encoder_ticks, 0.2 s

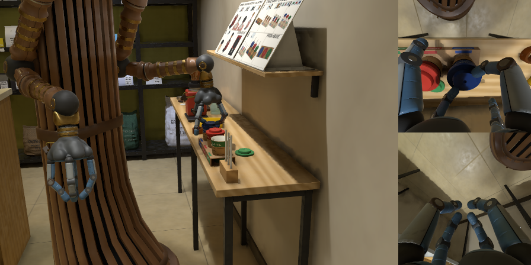R joints 8 -42 13 126 2 -70 -62, 256 -400 69, 21 -19 -96, 71 71 1, 25, tips 0 -22 179, 23 0 179, 0 23 179, -23 0 179. L joints -2 -32 20 128 5 -94 -20, 289 401 111, 4 10 -99, -100 8 -3, 49, tips 0 35 163, 116 0 177, -1 -34 162, -116 0 177. Torso joints 601. Base. Camera 1163 -1160 578, -50 82 -27, 86 51 -2
2135,1572,2194,3481,2066,1248,1348,25,0,-22,179,23,0,179,0,23,179,-23,0,179,2029,1689,2280,3501,2110,978,1823,49,0,35,163,116,0,177,-1,-34,162,-116,0,177,601,0,0,2048

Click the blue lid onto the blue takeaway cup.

2135,1572,2194,3482,2066,1247,1348,26,0,-22,179,24,0,179,0,24,179,-23,0,179,2029,1688,2280,3504,2110,975,1823,34,0,29,162,116,0,177,0,-23,157,-116,0,177,600,0,0,2048
